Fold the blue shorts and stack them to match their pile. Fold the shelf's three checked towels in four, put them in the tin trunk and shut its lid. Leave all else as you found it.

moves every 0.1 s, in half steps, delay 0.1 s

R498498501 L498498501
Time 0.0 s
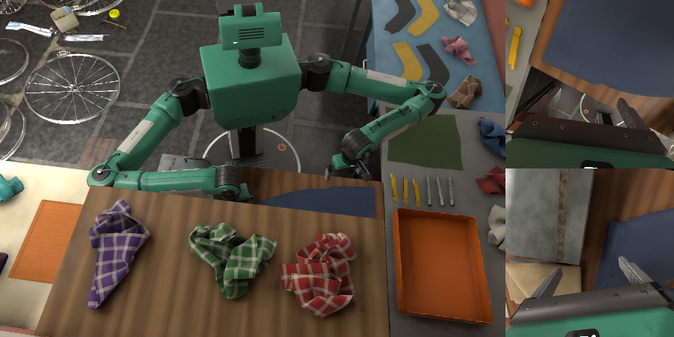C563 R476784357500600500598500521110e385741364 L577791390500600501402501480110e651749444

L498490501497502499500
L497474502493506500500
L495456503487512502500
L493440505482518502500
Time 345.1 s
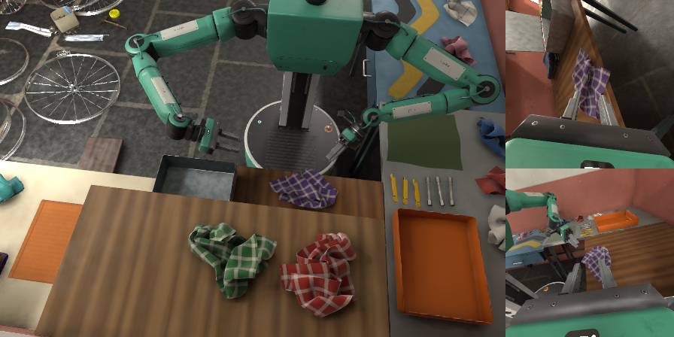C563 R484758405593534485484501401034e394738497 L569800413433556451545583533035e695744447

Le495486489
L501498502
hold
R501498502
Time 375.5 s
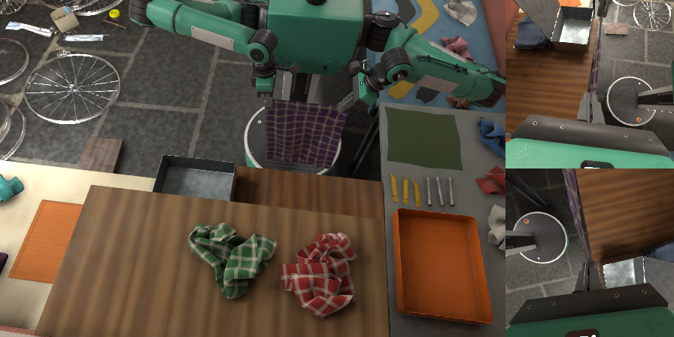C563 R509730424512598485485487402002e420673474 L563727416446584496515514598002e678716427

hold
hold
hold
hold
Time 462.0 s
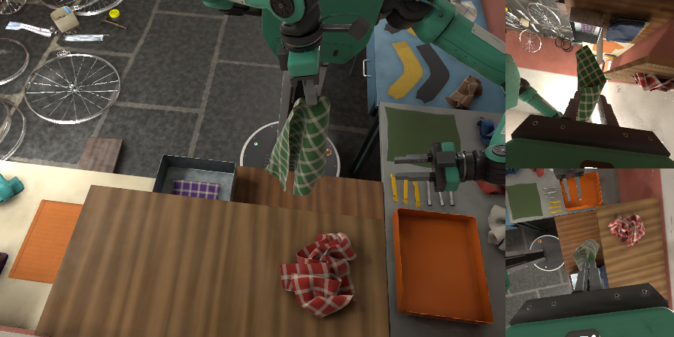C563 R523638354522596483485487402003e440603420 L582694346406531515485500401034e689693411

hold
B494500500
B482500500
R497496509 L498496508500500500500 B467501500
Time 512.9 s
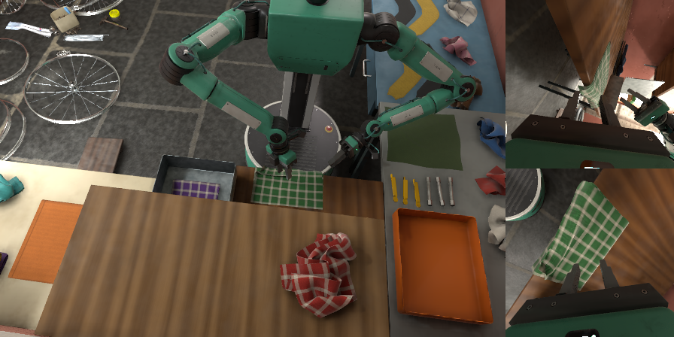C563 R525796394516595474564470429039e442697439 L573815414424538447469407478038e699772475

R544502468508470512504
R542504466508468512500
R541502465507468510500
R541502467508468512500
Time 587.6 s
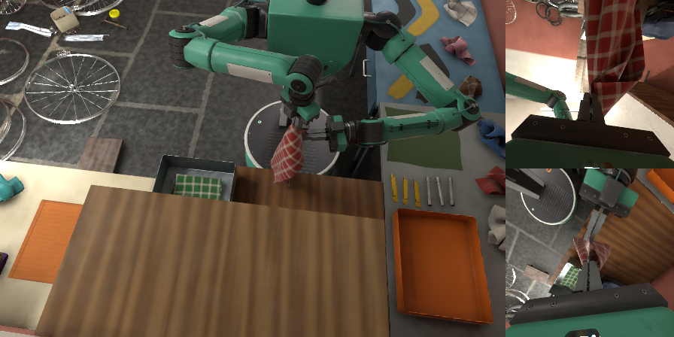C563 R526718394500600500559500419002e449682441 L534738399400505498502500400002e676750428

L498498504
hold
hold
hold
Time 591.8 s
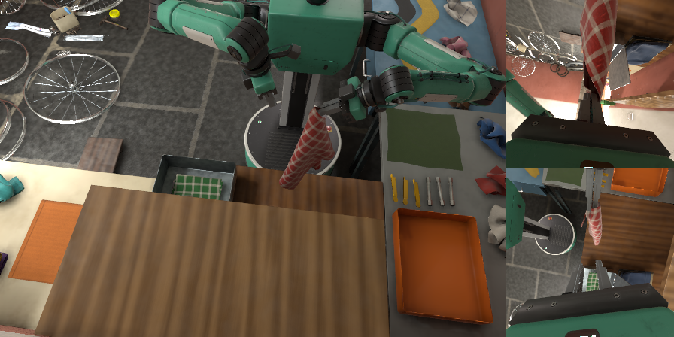C563 R506689395530595504519498402024e437667460 L539702394421561506491499400002e665704419

R468544507504516471500 L501492497497502471500
R470544509504516471504 L501492497497502471500
R468544507504516471500e438554530 L501492494497504471500e455454494
R468546507504516471500 L501494494497504471500
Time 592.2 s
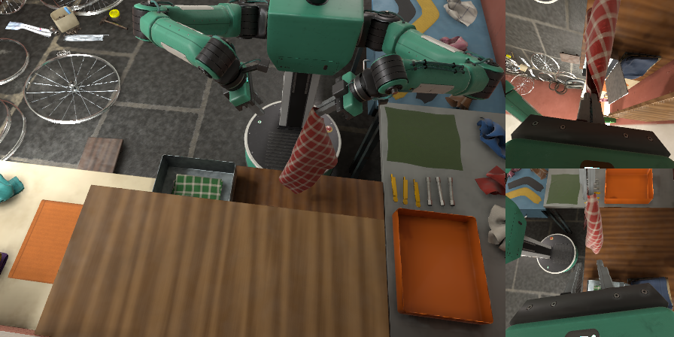C563 R500699396550586502506499400028e421679465 L539701393436577506490499401002e657694418

R473554506502514472500 L501494497498502472500
R480562506500512471500 L499494498498502472500
R486568505499510470500 L499496498495502472500
R489572505497510468500e458568534 L500498500495502472500
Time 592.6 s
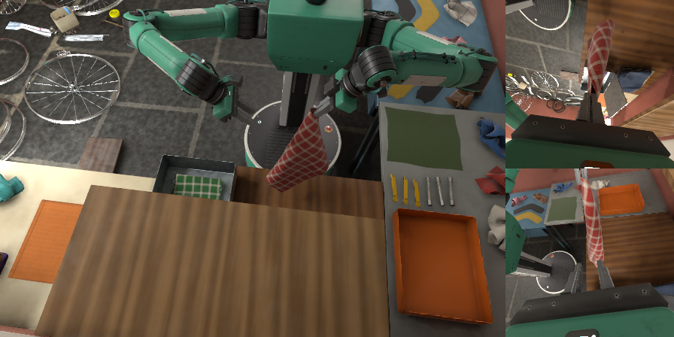C563 R494711397568573497496499400028e409692473 L539700392454588506488500401002e648685417

R491572504496510469500 L500496500496502473500
R491572504497508471500 L500496500496502473500
R489574505499508470500 L500496500496502473500
R489574505496510469500 L499496498496502473500
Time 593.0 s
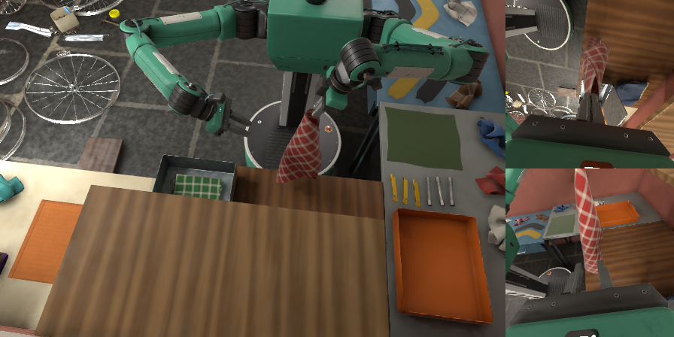C563 R492727398583556490489499401028e400707481 L539699391473596504486500401002e638678417

R489566505495510472500 L502496499496502476500e454472507
R491556504499508477500 L501496502495502479500e460468513
R495540503499504481500 L503496501497502485500e469470514
R499528503498504487500 L504496499498502489500
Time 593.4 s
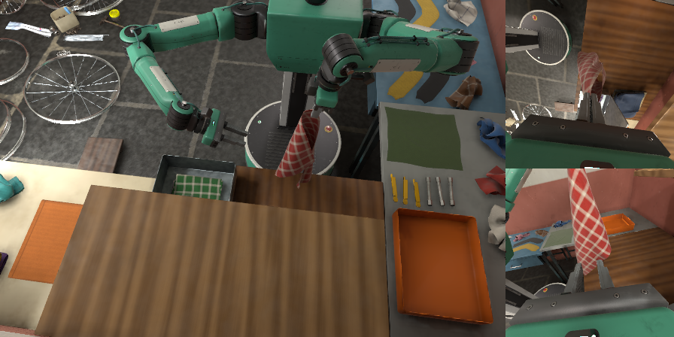C563 R489741399591538484482500402028e396720489 L538699390490599501485500401002e629672420

R501514502 L504498499e486488505
hold
L502498503500500500500
hold
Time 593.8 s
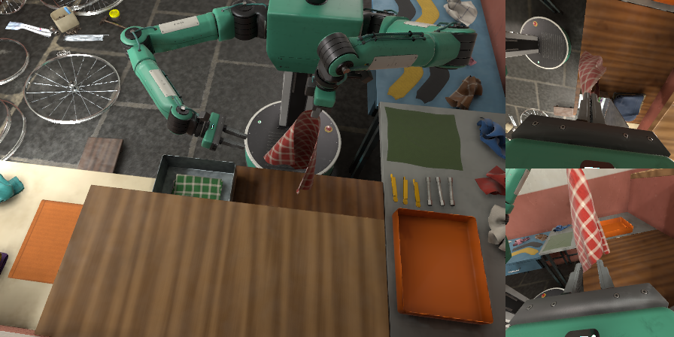C563 R489744399592534482481500402028e395723491 L538699390493600501485499401002e626668421

hold
hold
R504498502 L507500503
R507498500
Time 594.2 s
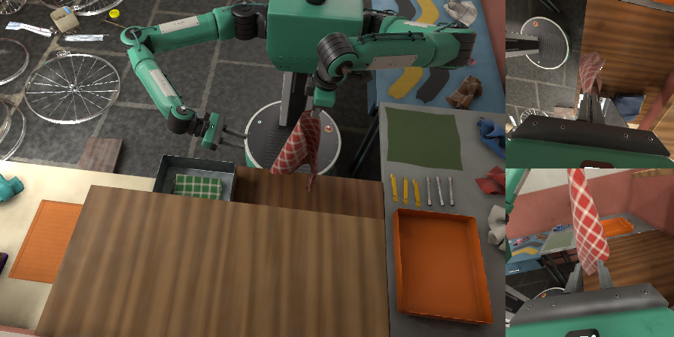C563 R489744399592534482481500402028e395723491 L538699390493600501485500401002e626668421

hold
L504498502
hold
hold
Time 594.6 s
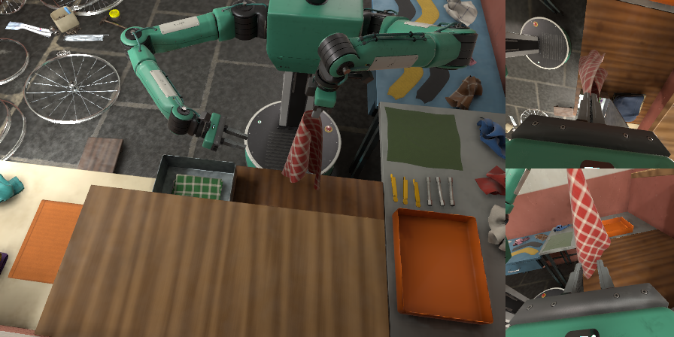C563 R490744399592534482481500402028e395723490 L539699390493600501485500401002e627668421

hold
hold
hold
hold
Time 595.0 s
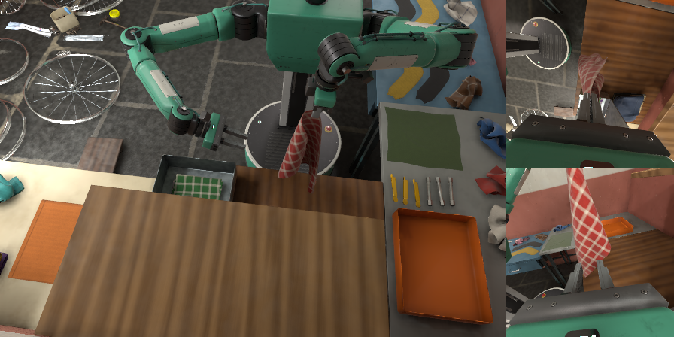C563 R490744399592534482481500402028e395723490 L539699390493600501485500401002e627668421

hold
hold
hold
hold
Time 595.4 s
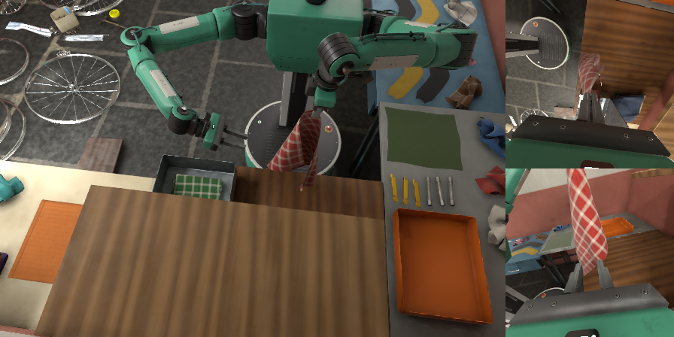C563 R490744399592534482481500402028e395723490 L539699390493600501485500401002e627668421

hold
hold
hold
hold
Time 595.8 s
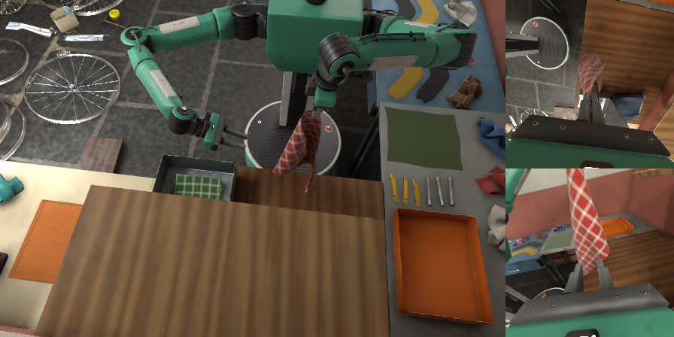C563 R490744399592534482481500402028e395723490 L539699390493600501485500401002e627668421

hold
hold
hold
hold
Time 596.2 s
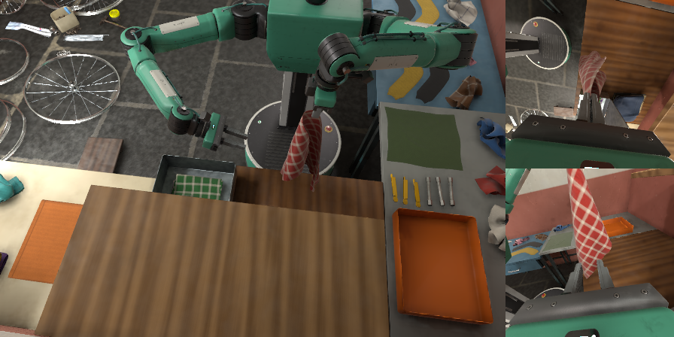C563 R490744399592534482481500402028e395723490 L539699390493600501485500401002e627668421

hold
hold
hold
hold
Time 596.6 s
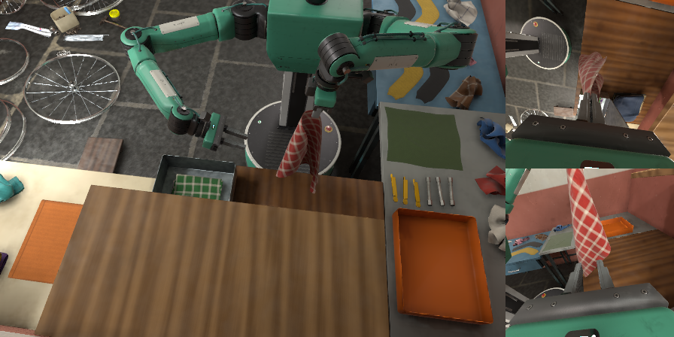C563 R490744399592534482481500402028e395723490 L539699390493600501485500401002e627668421

hold
hold
hold
hold
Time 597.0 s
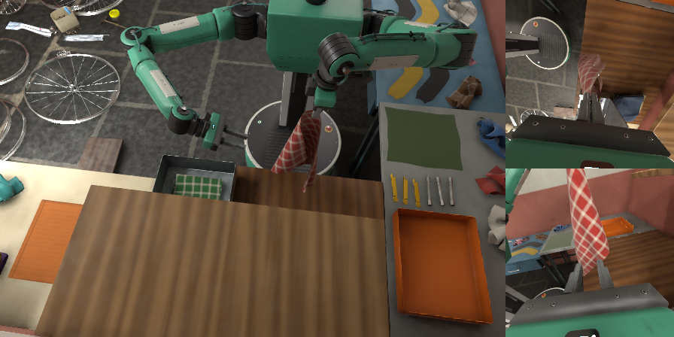C563 R490744399592534482481500402028e395723490 L539699390493600501485500401002e627668421

hold
hold
hold
hold
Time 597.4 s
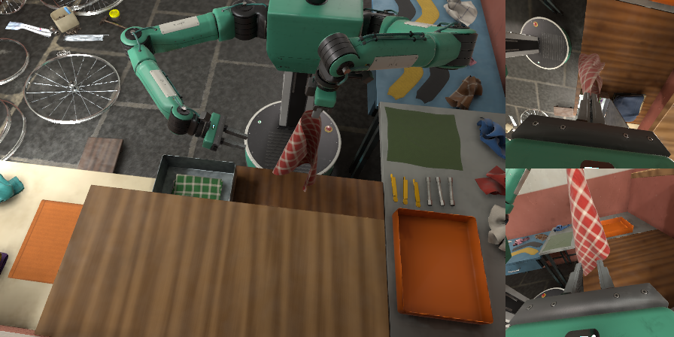C563 R490744399592534482481500402028e395723490 L539699390493600501485500401002e627668421

hold
hold
hold
hold
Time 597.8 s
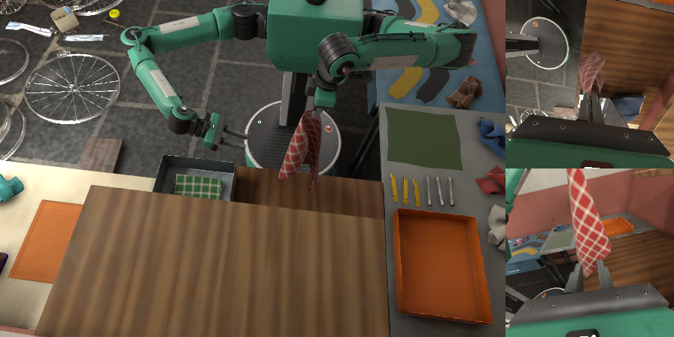C563 R490744399592534482481500402028e395723490 L539699390493600501485500401002e627668421

hold
hold
hold
hold
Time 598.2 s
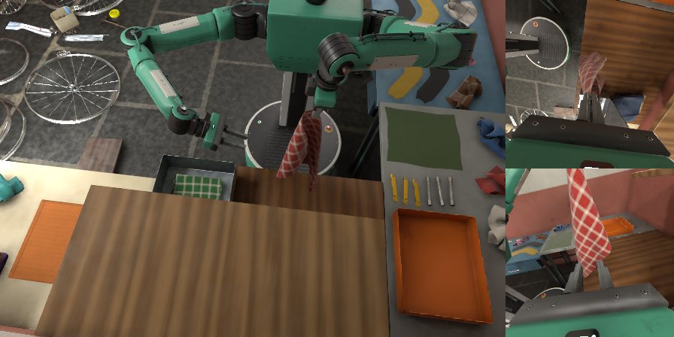C563 R490744399592534482481500402028e395723490 L539699390493600501485500401002e627668421

hold
hold
hold
hold
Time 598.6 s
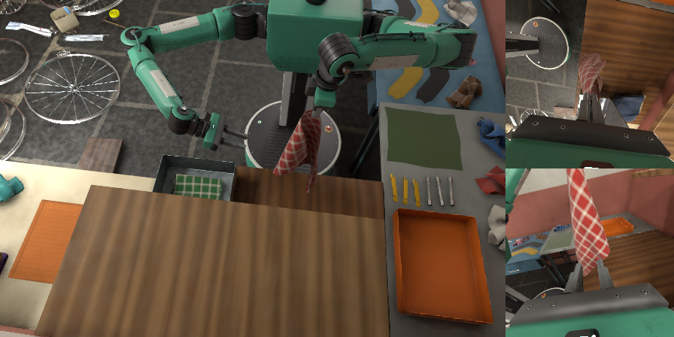C563 R490744399592534482481500402028e395723490 L539699390493600501485500401002e627668421

hold
hold
hold
hold
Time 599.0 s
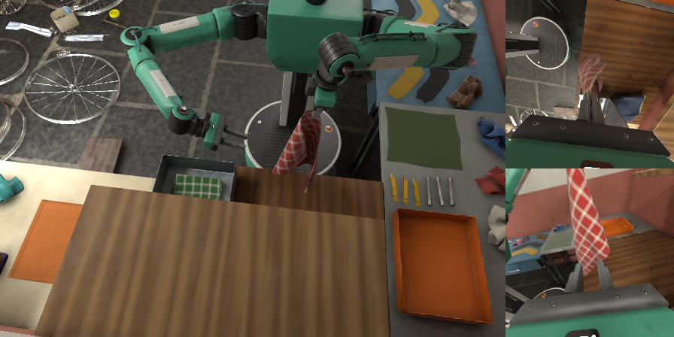C563 R490744399592534482481500402028e395723490 L539699390493600501485500401002e627668421

hold
hold
hold
hold
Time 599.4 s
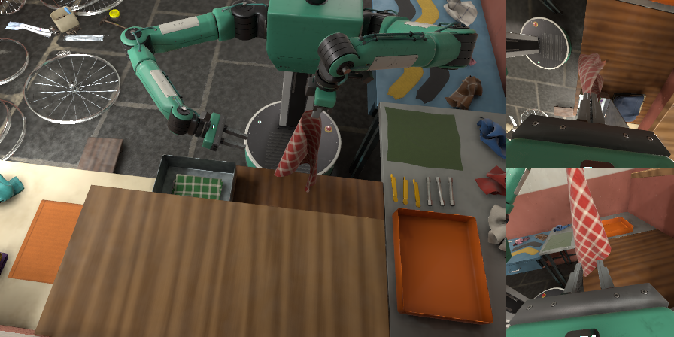C563 R490744399592534482481500402028e395723490 L539699390493600501485500401002e627668421

hold
hold
hold
hold
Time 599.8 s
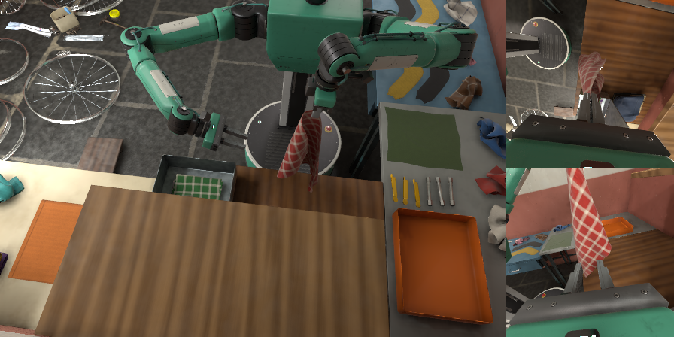C563 R490744399592534482481500402028e395723490 L539699390493600501485500401002e627668421

hold
hold
R512484499501500497500
R523466499499500496497e506488484 Le497502499
R534446496497500492500e508482480
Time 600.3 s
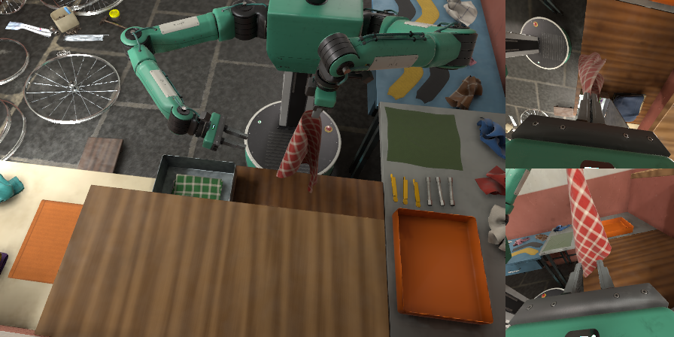C563 R490743398593533482481500402028e395723490 L539699390493600501485500401002e627668421

R543432495498500489500
R547426495498500489500
R547424495498500489497
R547426495498500489500
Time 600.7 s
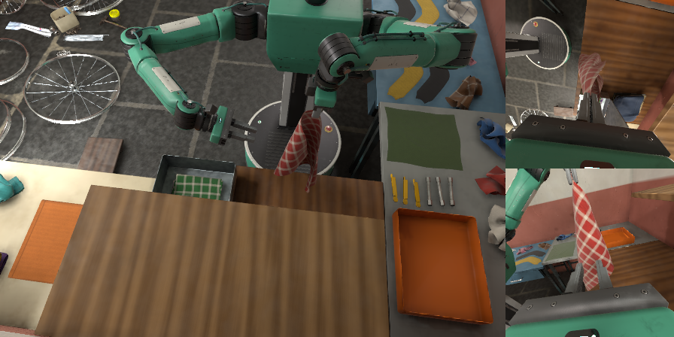C563 R498730397595527482481500402025e397720485 L539699390493600501485500401002e627668422

R549428493497500488500
R555434492497500488500
R562440492498500487500
R560448493499500488500e524486457
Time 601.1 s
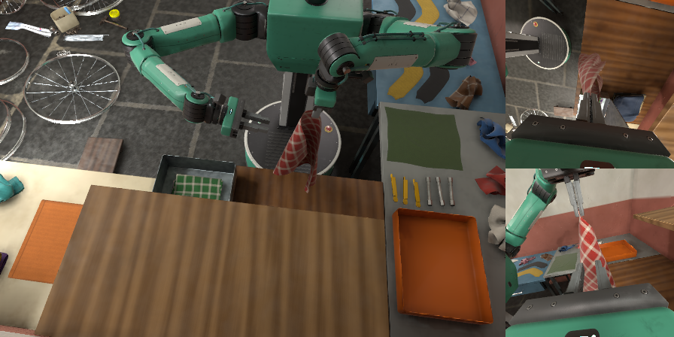C563 R508715395596519481481500402022e400717478 L539699390493600501485500401002e627668422

R552456494499500491497e521486464
R541466496497500492497e517492472
R528478498498500494500
R514488500
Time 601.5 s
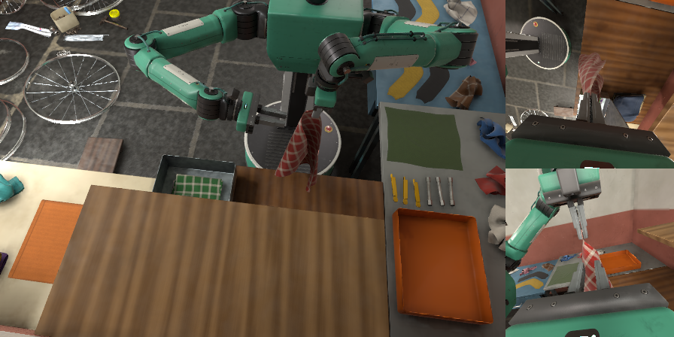C563 R519706393598512481481500402019e405714471 L539699390493600501485500401002e627668422

hold
hold
hold
hold
hold
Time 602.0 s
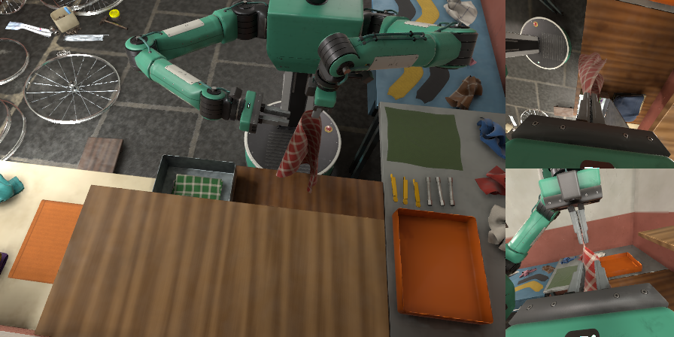C563 R521705392598510481481500402019e405714470 L539699390493600501485500401002e627668422

hold
hold
hold
hold
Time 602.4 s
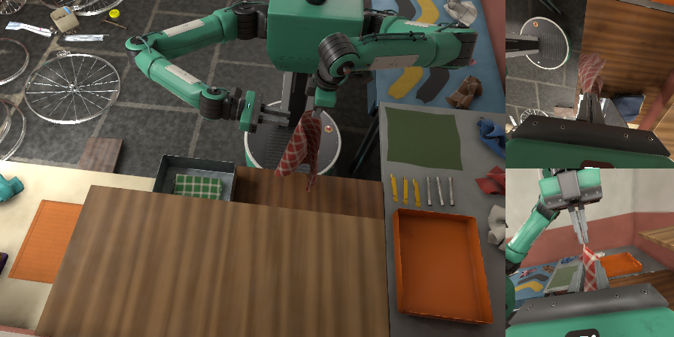C563 R521705392598510481481500402019e405714470 L539699390493600501485500401002e627668422

hold
hold
hold
R507496503500500500503 L504498502500512500500
R511494502500500500504 L504498502500524500500
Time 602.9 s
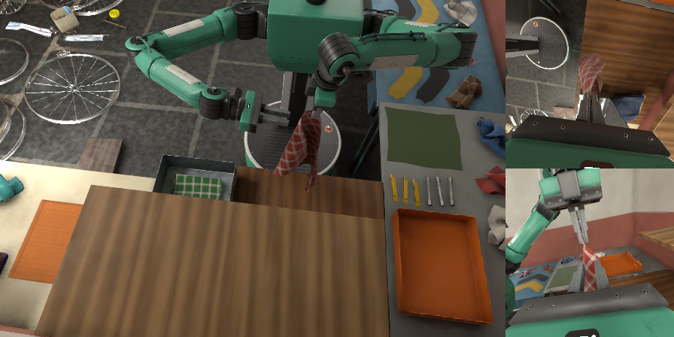C563 R521705392598510481481500402019e405714470 L539699390493600501484500401002e627668422

R514496503 L503498501500530500500
R512496504 L501498502500530500500
R512496504 L502498503500530500500
R512496504500500500503 L502498503500530500500
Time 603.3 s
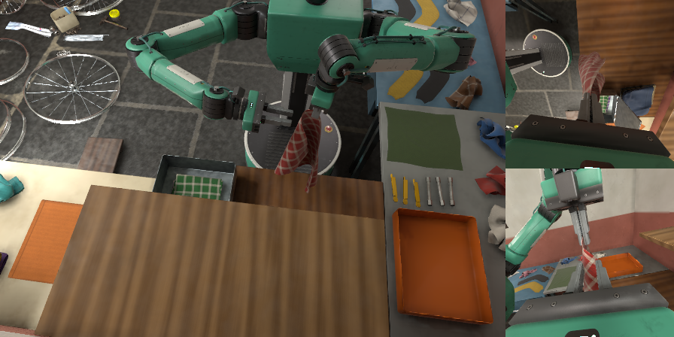C563 R523704393598510481481500402023e406713469 L539699390494600503463500407002e626670420

R512496504 L504498502500530500500
R512496504 L503498501500526500500
R516496502 L502498503498516501500
R520496501
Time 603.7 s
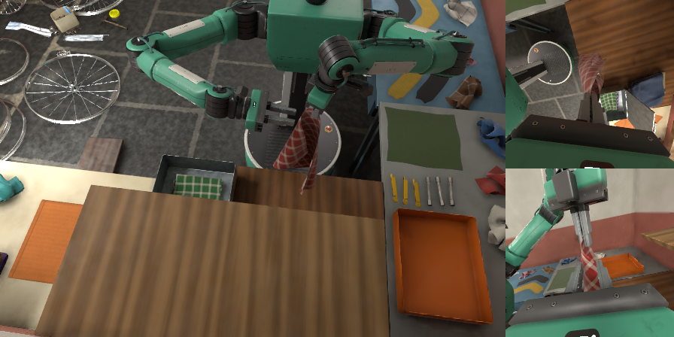C563 R525704393598510481481501402026e407713468 L539699390494600504445500416002e625672419

R529498500 L502500503500502500500
R538498499
R541498496
R539498497
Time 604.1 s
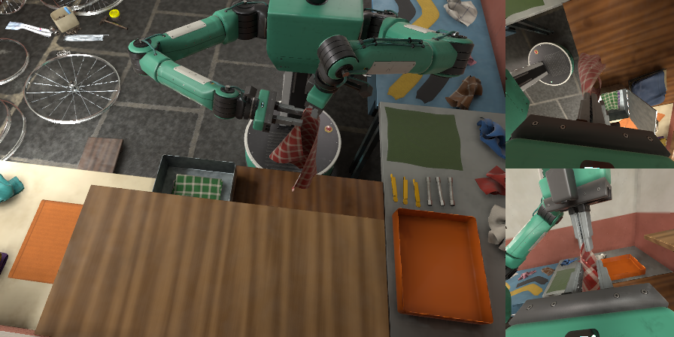C563 R531703392598510482481500402026e409712464 L539699390494600504444500417002e625672418

R535500498
R532500500
R524498500
R519498499498500501489
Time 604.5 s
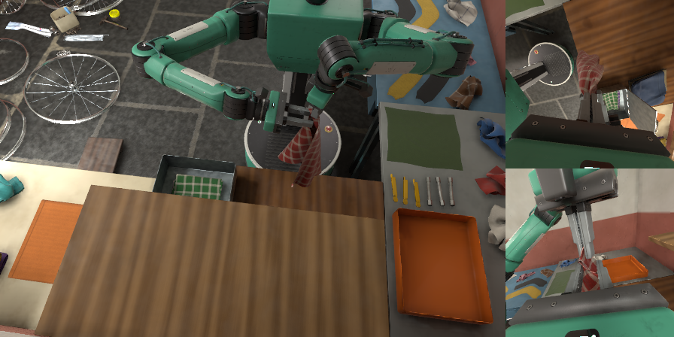C563 R538704391598510482481501402026e413711460 L539699390494600504444500417002e625672418

R511498502
R505500504500500500483
R502500503
hold
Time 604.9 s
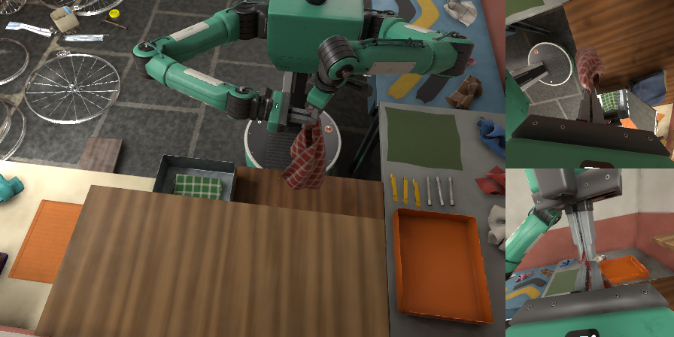C563 R540704391598510482482500402006e414710458 L539699390494600504444500417002e625672418

R502500503
R502502503
hold
hold
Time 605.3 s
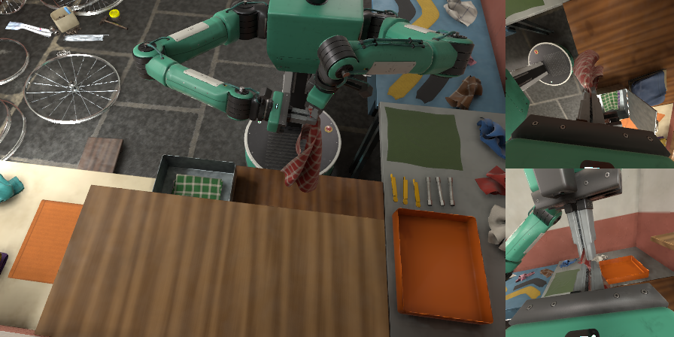C563 R540704391598510482481500402006e414710458 L539699390494600504444500417002e625672418

hold
hold
hold
hold
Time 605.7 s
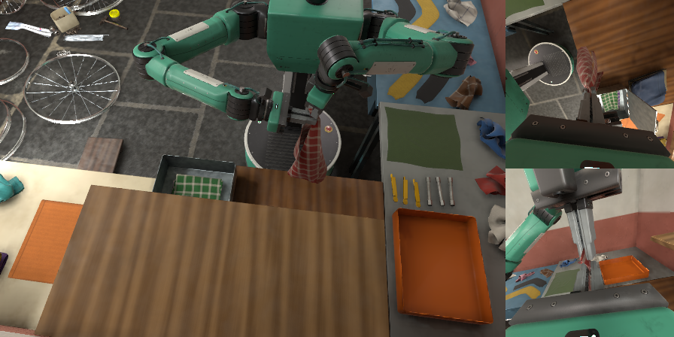C563 R540704391598510482481500402006e414710458 L539699390494600504444500417002e625672418

hold
hold
hold
hold
